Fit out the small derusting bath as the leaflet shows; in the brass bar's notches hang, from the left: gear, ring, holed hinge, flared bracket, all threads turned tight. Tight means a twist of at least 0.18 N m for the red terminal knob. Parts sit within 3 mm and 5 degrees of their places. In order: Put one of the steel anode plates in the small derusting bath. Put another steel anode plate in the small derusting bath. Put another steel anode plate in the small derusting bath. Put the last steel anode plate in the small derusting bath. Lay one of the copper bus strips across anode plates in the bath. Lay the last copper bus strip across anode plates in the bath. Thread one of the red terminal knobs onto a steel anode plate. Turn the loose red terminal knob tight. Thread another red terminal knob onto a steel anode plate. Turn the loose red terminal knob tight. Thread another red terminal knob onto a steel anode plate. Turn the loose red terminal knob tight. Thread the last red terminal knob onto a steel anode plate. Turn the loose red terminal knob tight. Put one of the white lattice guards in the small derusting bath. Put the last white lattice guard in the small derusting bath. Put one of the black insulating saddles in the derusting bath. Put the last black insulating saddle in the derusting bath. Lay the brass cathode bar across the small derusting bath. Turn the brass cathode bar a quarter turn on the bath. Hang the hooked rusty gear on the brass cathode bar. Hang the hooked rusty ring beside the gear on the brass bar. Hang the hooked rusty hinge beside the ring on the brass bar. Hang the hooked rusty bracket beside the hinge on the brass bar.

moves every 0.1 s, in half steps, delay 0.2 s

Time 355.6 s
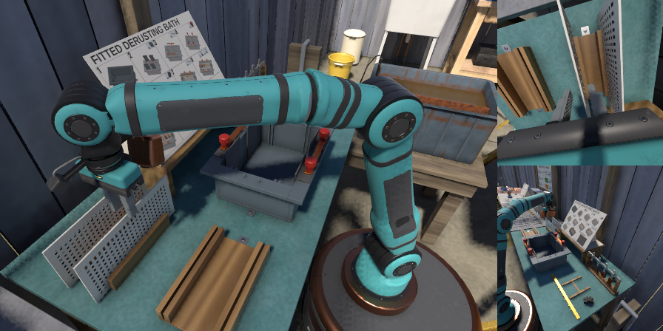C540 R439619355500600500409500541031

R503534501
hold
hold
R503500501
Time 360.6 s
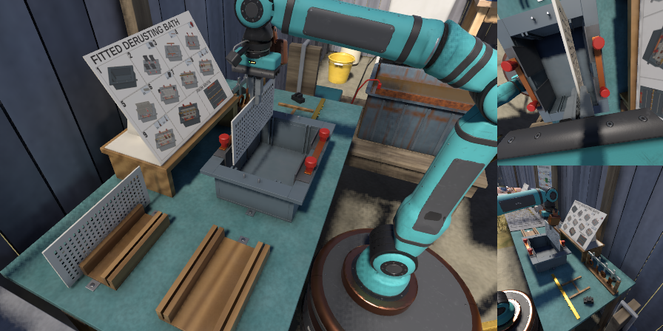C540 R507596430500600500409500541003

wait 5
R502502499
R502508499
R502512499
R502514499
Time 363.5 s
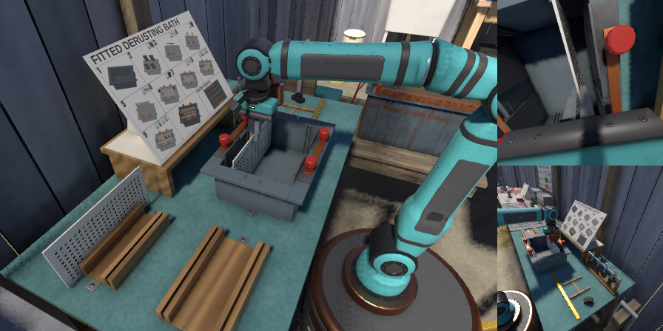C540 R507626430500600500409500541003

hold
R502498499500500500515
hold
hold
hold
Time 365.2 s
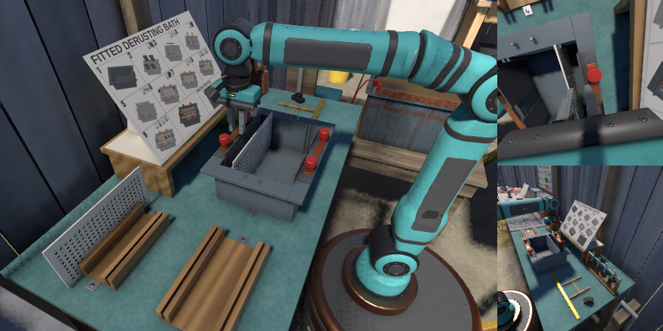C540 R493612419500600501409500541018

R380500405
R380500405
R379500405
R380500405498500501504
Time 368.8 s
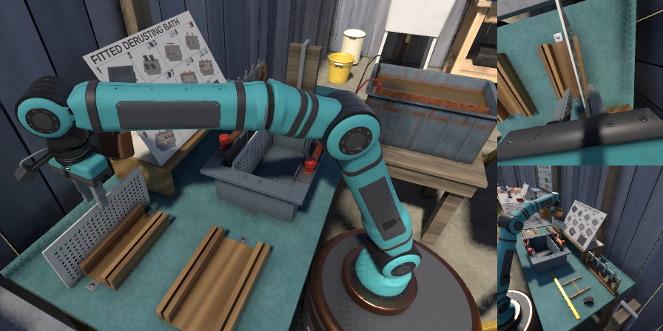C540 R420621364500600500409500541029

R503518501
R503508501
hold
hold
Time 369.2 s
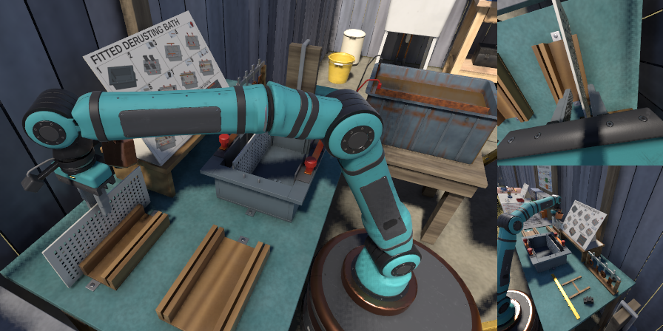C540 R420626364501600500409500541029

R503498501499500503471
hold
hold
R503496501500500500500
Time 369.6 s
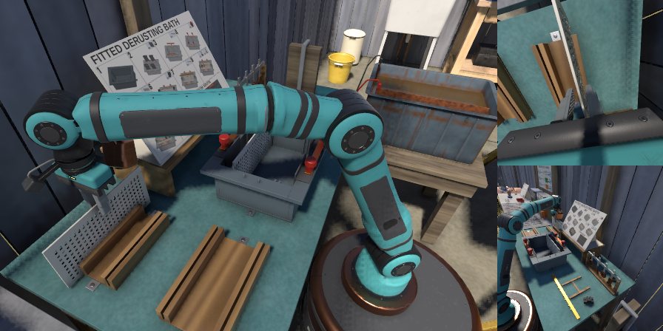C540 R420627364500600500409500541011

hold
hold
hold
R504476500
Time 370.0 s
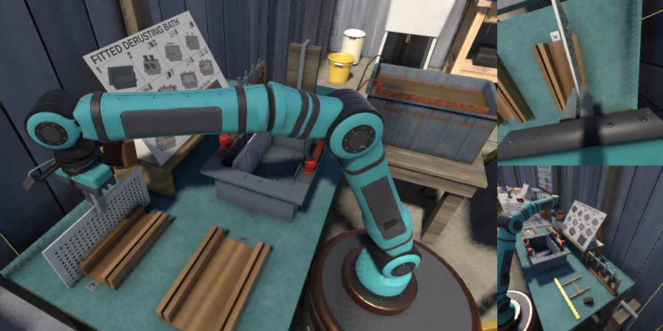C540 R420627364500600500409500541003

R504452500
R504412498
R504380500
R516360497
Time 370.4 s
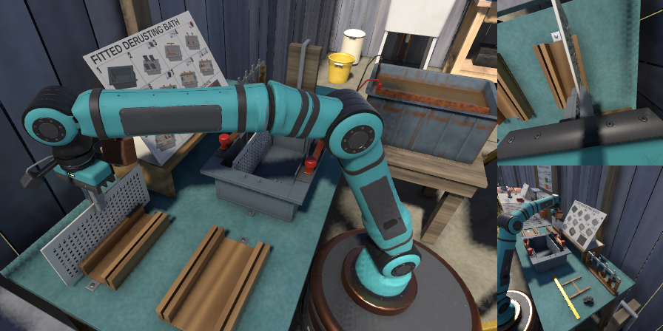C540 R420624364500600500409500541003

R533354492
R567370483
R598392473
R626424467
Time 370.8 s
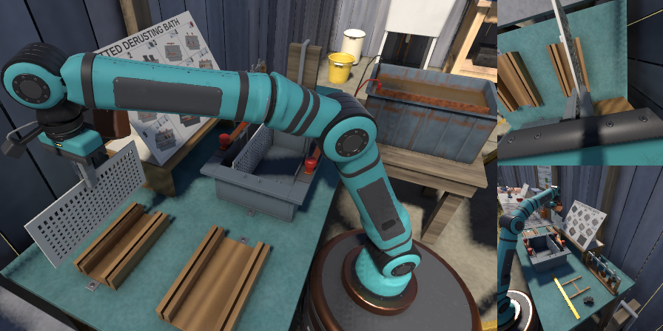C540 R422604363500600500409500541003

R642450465
R650470472
R655482483
R656484505
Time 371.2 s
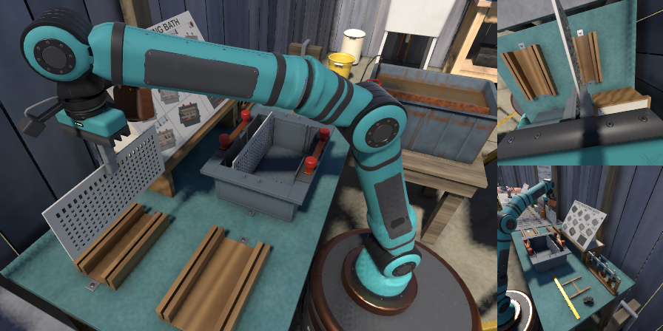C540 R440593358500600500409499541003

R654486525
R647486550
R640486568
R631486586
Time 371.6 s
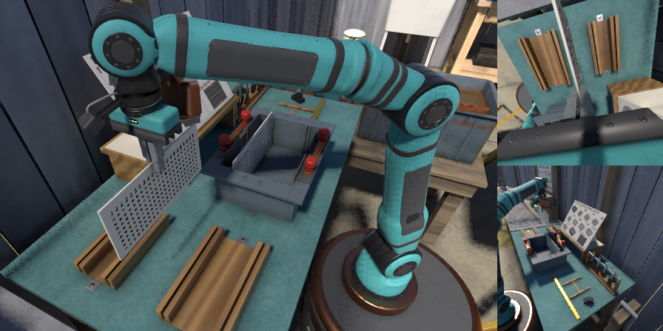C540 R463591359500600500409500541003

R626486595
R623488603
R621488604
R620488606
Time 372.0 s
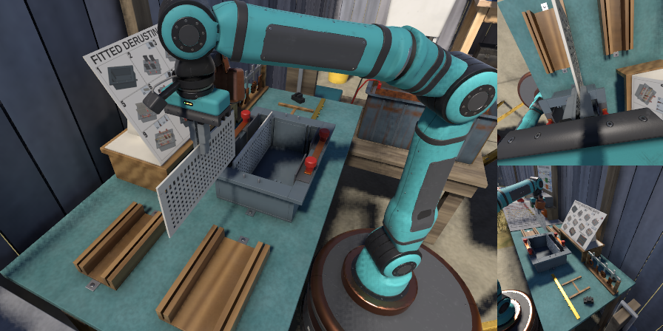C540 R482589371500600500409500541003

R619486605
R619486605
R619486604
R620488606
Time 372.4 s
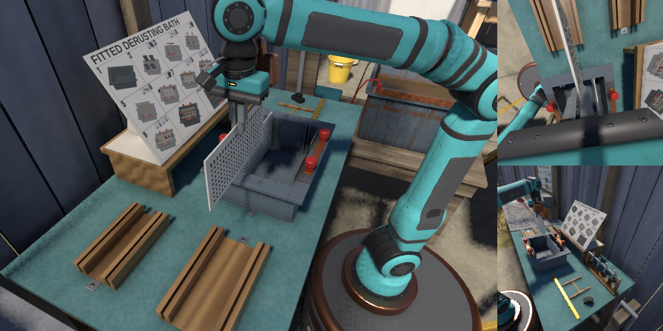C540 R500588387500600499409500541003

R620488606
R619488605
R615492602
R602512590
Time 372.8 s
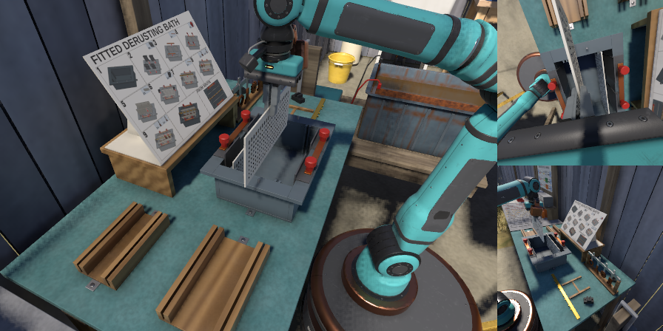C540 R517587403500600499409500541003

R584538574
R554556548
R531560526
R514544511
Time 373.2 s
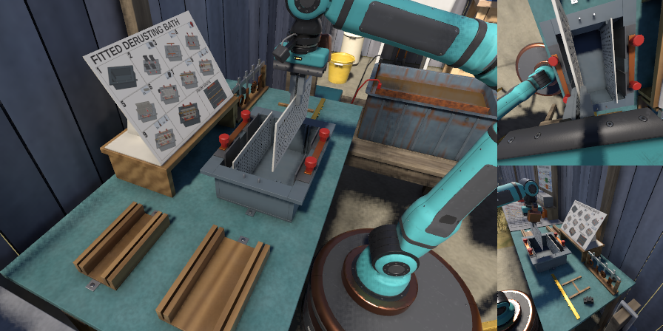C540 R532589416500600499409500541003

hold
R503508501
hold
hold
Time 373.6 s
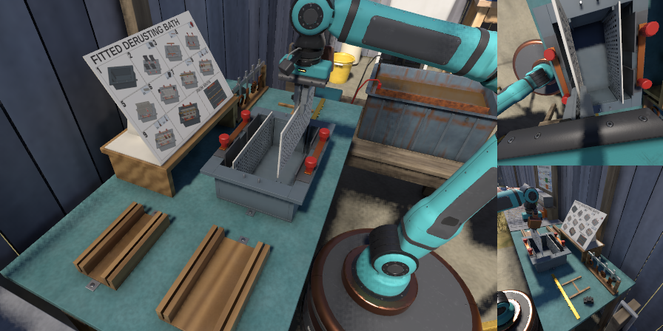C540 R535596418500600500409500541003

hold
hold
R501498497
hold
hold
R501498497
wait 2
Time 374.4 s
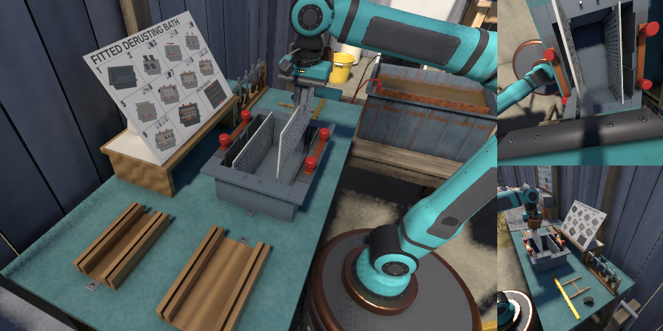C540 R535596418500600500409500541003

R501504497
R503510497
R503516497
R503516497
R501514497
R501512497
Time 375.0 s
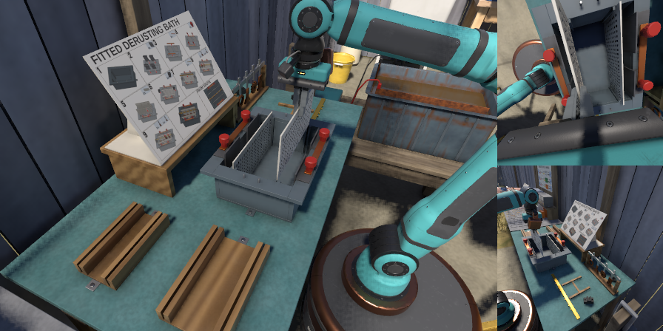C540 R535598418500600500409500541003

hold
hold
R502500499
hold
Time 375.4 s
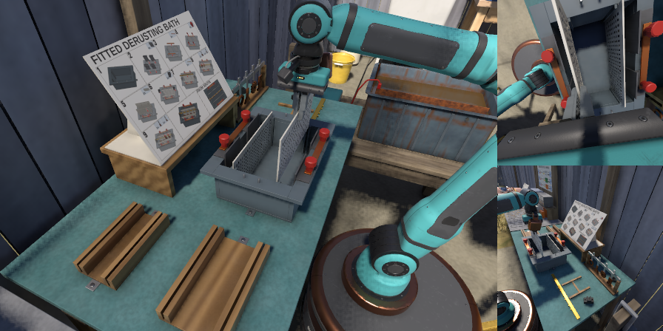C540 R534600418500600500409500541003

hold
R502514499
R502530499
R502552499
R502568499
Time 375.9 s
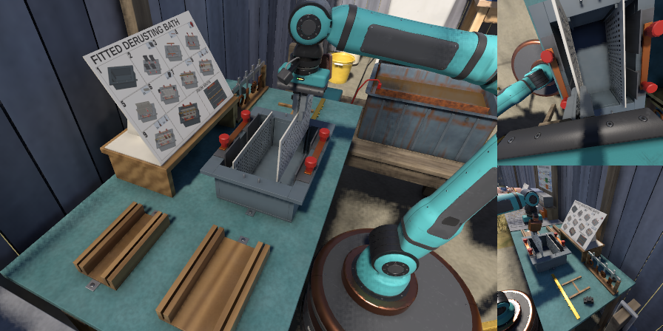C540 R534601418500600500409500541003

R502578499
R502582499501500502500
R502584499
R501580497
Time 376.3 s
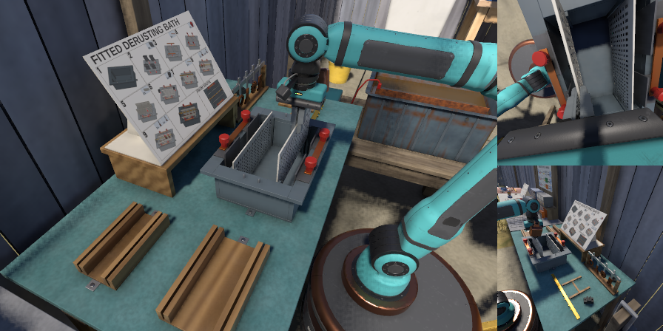C540 R534612418500600500409500541003

R502568499
R501554497
R502532499
R502516499
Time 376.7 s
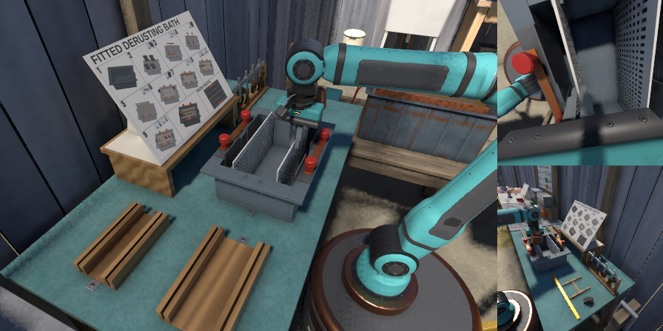C540 R534624418500600500409500541003

hold
hold
R502502499500500500515
hold
hold
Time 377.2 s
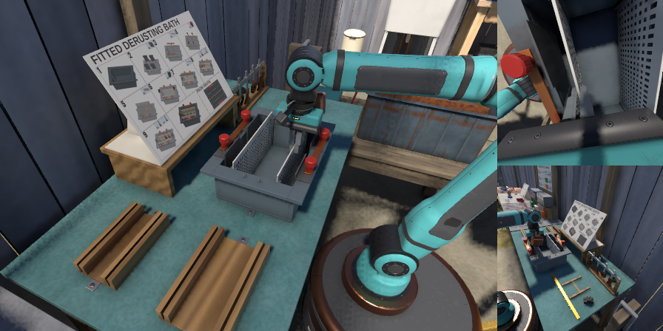C540 R534626418500600500409500541003

hold
hold
hold
R502478499
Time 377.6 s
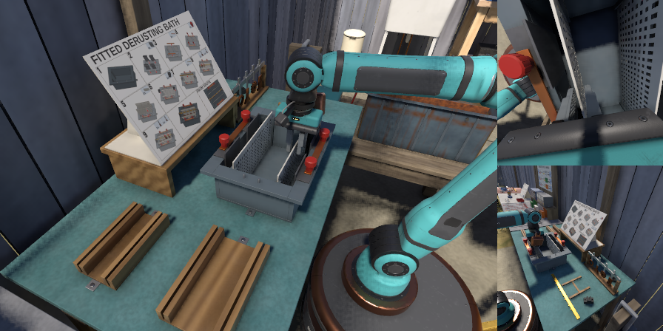C540 R534627418500600500409500541018

R503456501
R504420514500496500500
R508400532500492500500
R513414569500482500500
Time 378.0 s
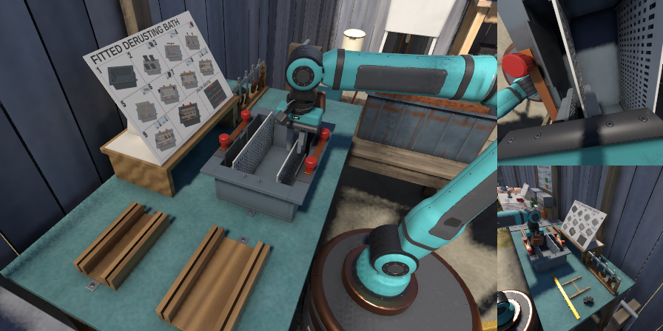C540 R534625418500600500409500541018

R518446603500474500500
R523486631500468500500
R525512644502466499500
R526526649502464499500
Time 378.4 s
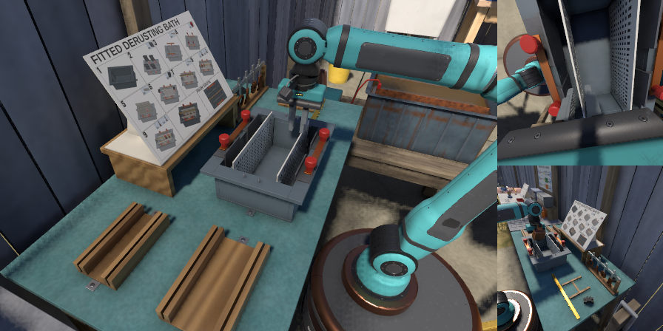C540 R536612426499600500406500534018

R528534650502464499504
R527536650502464500500
R527536650502464500505
R528536650502464500500
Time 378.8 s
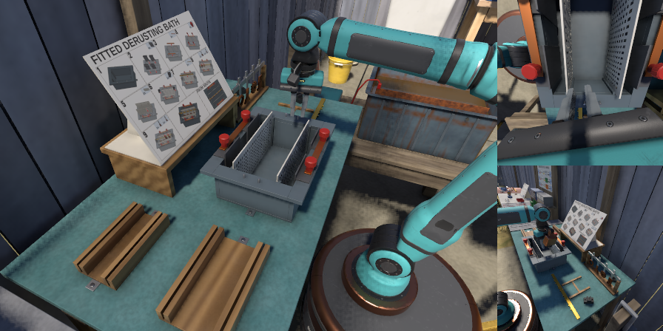C540 R539615447500600499401500517021

R527536650502464500504
R528538651504464500500
R527538651504464500505
R528538650504464500500
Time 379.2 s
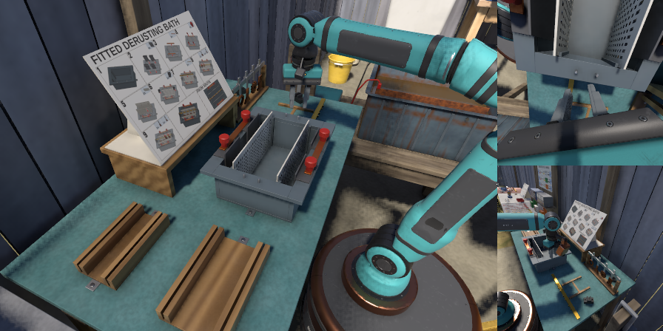C540 R542620470500600499400500498030

R527538650502464500504
R527536650502464500500
R526538650502464498504
R526538649502464499500
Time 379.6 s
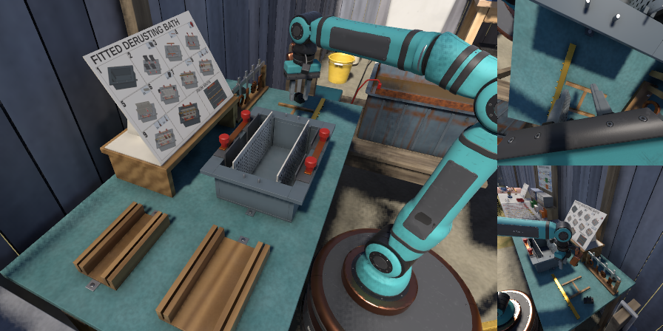C540 R546626492499600499402499480039

R527538651502464499503
R527538650503464499500
R527536650502464501500
R526540642502466501500
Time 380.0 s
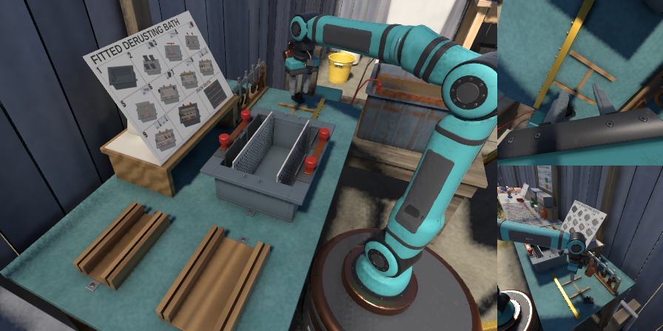C540 R550632515500600499408499462046

R523544632502468501500
R517550598503476499500
R512552560
R505540525501492498500
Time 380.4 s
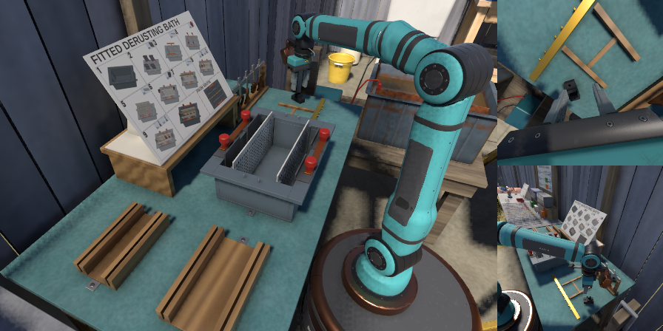C540 R553638537499600500416499446046

hold
hold
hold
R501498498
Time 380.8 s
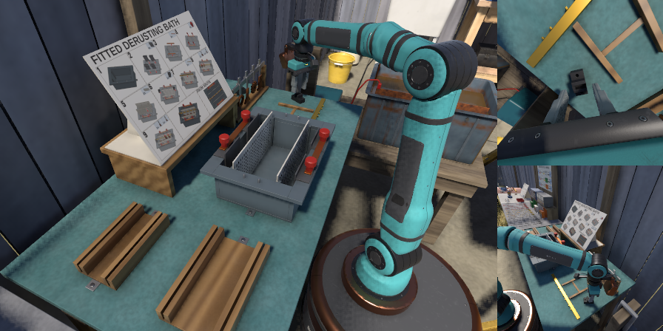C540 R555644544500600500420500440046

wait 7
R498496496
hold
hold
R501506496
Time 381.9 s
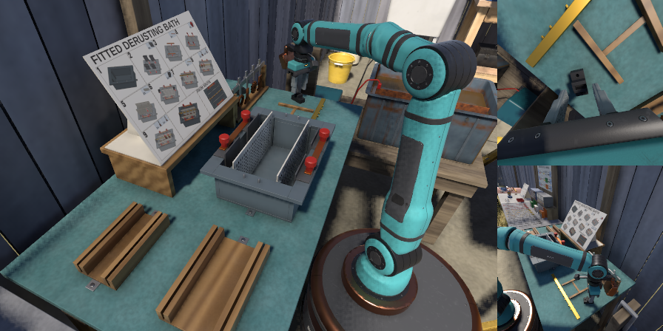C540 R555645544500600500420500440046

R504518495500502500500
R504536495
R504546495
R502544497
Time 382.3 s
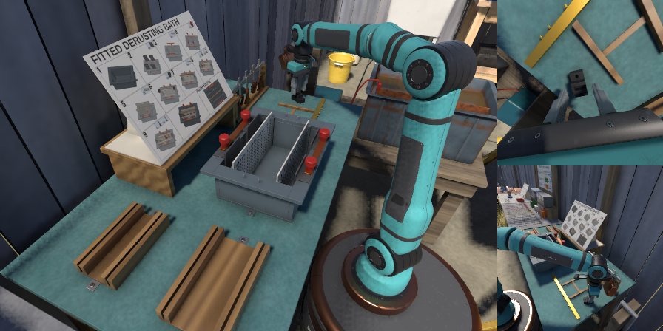C540 R555646544500600500420500440046

R502534497
hold
hold
R500502497
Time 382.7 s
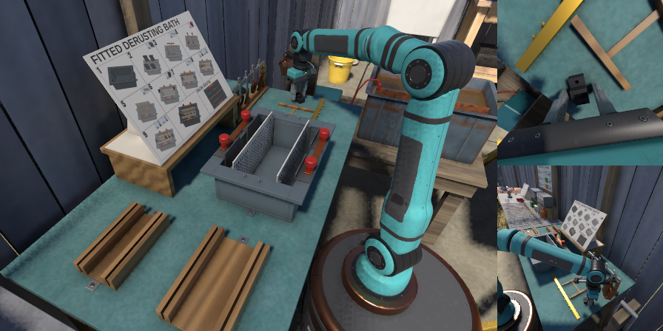C540 R555653544500600500419500441046

hold
R500498497502500501460
R501496498500500500460
R501496498500500500468
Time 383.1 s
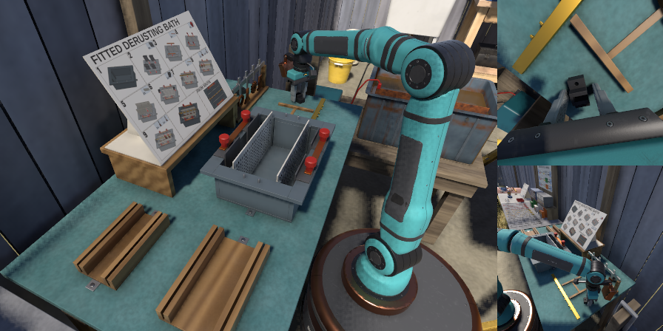C540 R555654544500600500419500441043

hold
hold
hold
hold
hold
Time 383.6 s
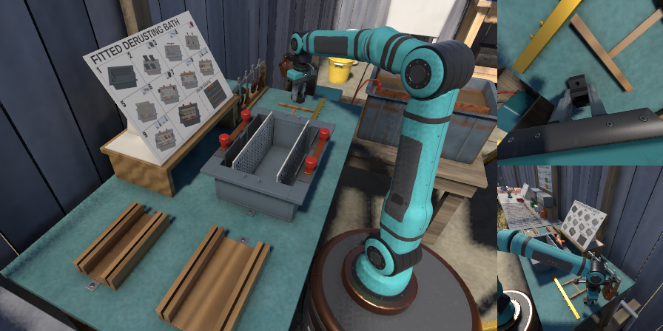C540 R555654544500600500419500441027

R501478496
R499458487502498501500
R492438457502494501500
R485430419500486500500
R476430388500480500500
R474434369500478500500
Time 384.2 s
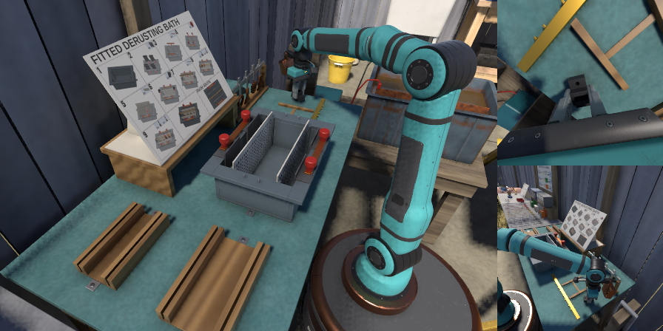C540 R555650543500600500420500440027

R470436362500476500500
R472438359500476500500
R471440357497474500500
R472438357499474501500
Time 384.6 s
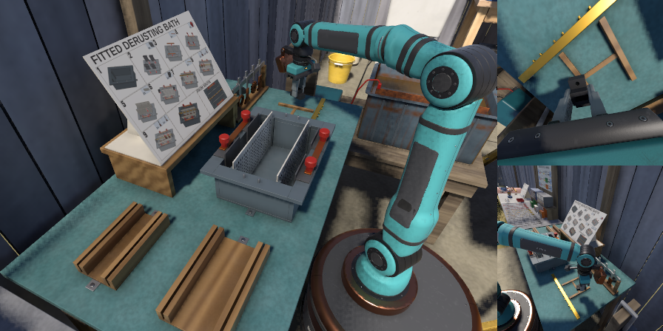C540 R551640525500600501427500432027

R472440358499474501500
R470438358499476501500
R471440358498476501500
R471440358497476500500
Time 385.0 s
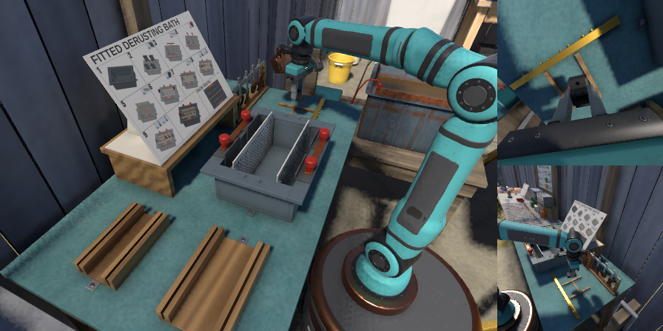C540 R546631504500600501436500423027

R472440357497474500500
R472440357497474499500
R471446360498476501500
R474456369498478501500
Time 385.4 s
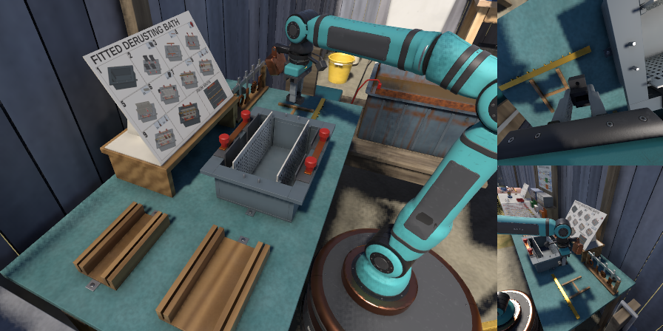C540 R542622483500600500447500415027

R481486401498484501500
R489514438
R495526471498494501500
hold
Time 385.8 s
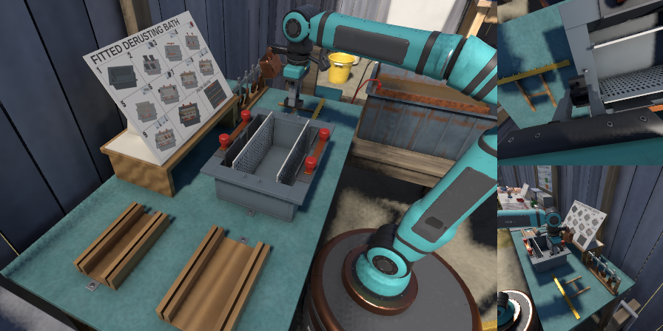C540 R538615464500600500457500410027

hold
hold
hold
hold
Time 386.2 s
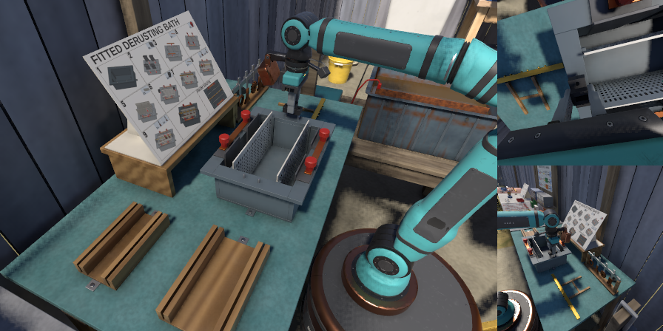C540 R537619460500600500459500409027

hold
hold
R503500501
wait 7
R502504499
R502512499
R502516499
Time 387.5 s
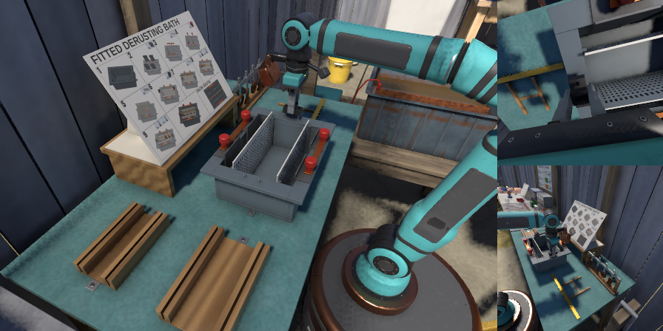C540 R537619460500600500459500409027

R502516499
R502510499
hold
hold
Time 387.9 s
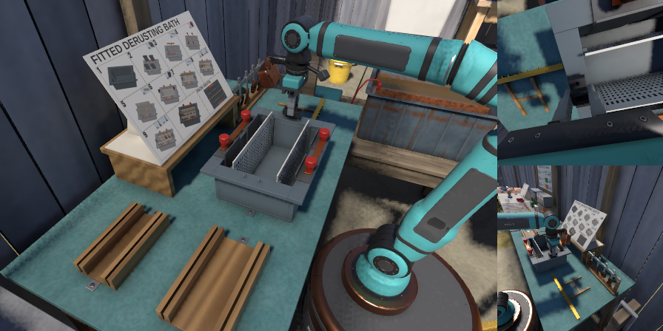C540 R537621461500600500459500409027

hold
hold
R502508499
R502514499
R502514499
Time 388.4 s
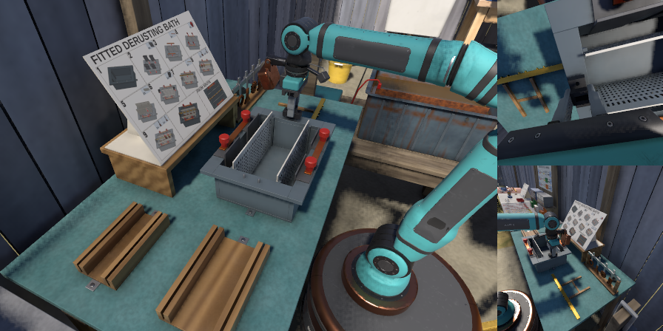C540 R537622461500600500459500409027

hold
R501502497
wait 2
R502502499500500500512
hold
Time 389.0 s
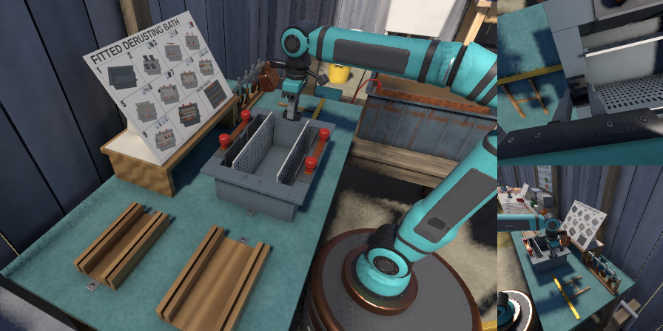C540 R537624461500600500460500409027

hold
hold
hold
hold
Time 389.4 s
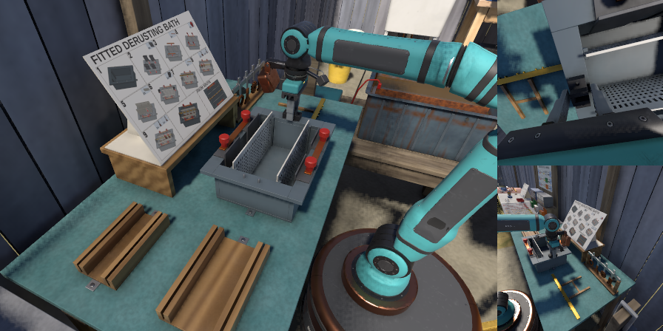C540 R537625461500600500460500409039

R501476497
R500452500
R495416513500504500500
R486394532500506500500
R471402568500512500500
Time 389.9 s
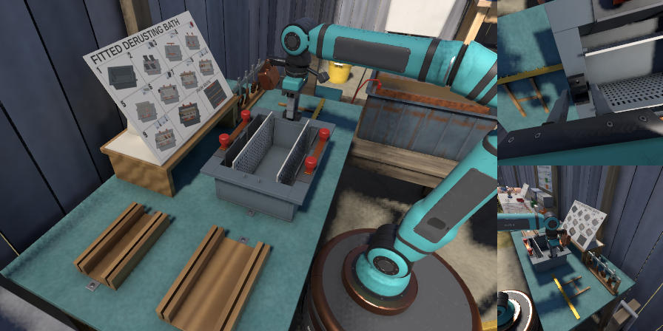C540 R537621461500600500460500409039

R455426600500518500500
R445462626500522500500
R438486639500526500500
R437500643502526499500
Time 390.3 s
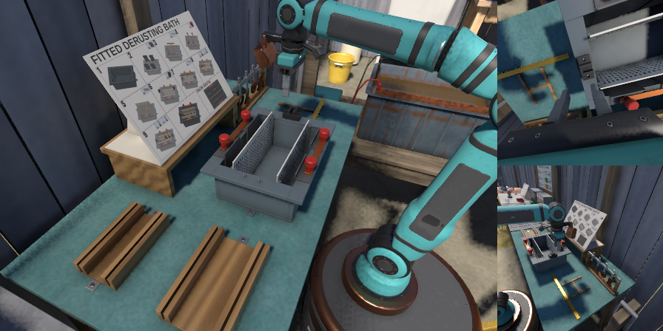C540 R533607470500600500454500411039

R437506646502526499500
R436508647502526499500
R436508648500526500500
R436508646501526502500
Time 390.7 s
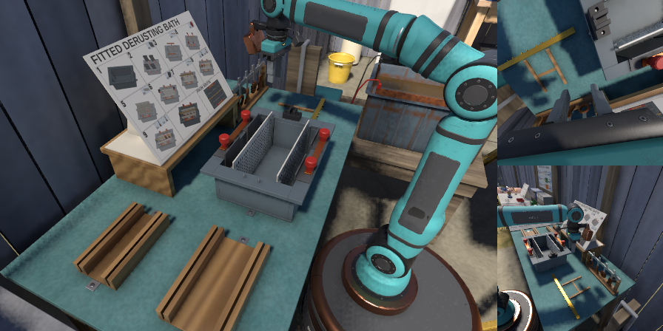C540 R523607492500600500442500418039

R436508645501526502500
R436508645503526500500
R436508644501526499500
R435510646501526499500
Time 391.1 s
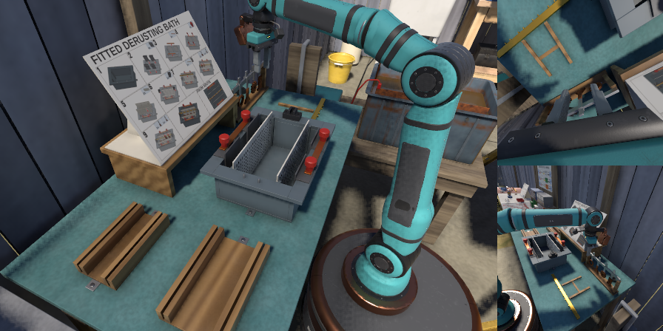C540 R513608514500600499432499427039

R433510644500526500500
R437520642501526501500
R439532637502526501500
R447552619502522501500
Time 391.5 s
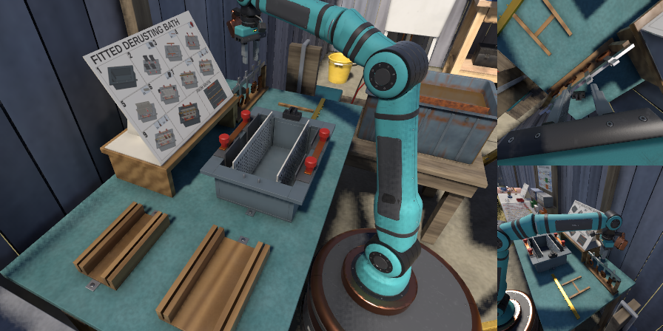C540 R503610536500600499422500437039

R457570597502518501500
R467586570502514501500
R477594547
R486600527501506498500
